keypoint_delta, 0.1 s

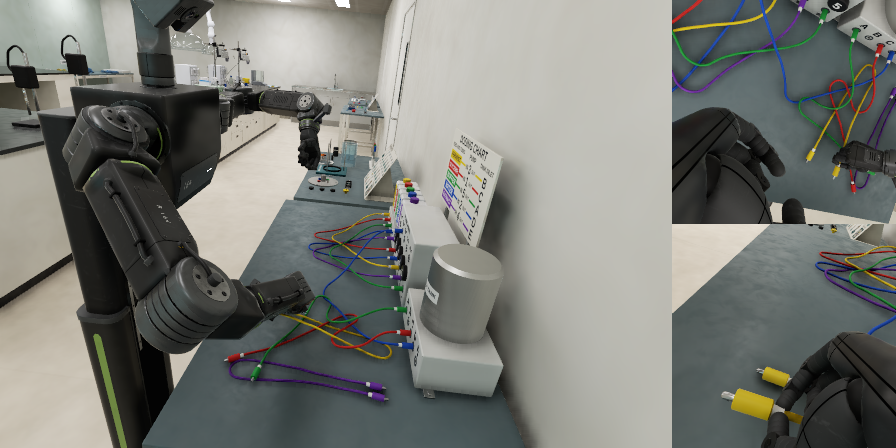R -107 584 712, -41 90 10, 25 1 97, 0, tips 15 30 91, 16 44 92, 6 38 52, -9 36 47, -18 35 43. L -69 262 1000, -32 32 -89, -44 -88 -15, 11, tips 14 -23 91, 14 -56 92, 6 -37 62, -9 -33 55, -18 -33 50. Base. Camera 628, 4 41 91, 100 -9 0

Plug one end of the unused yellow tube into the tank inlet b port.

R504491501t501508496i502493496m500499501r500500500l501499501 L500500500498496499502504501t500500500i500500500m500501500r500500500l500500500
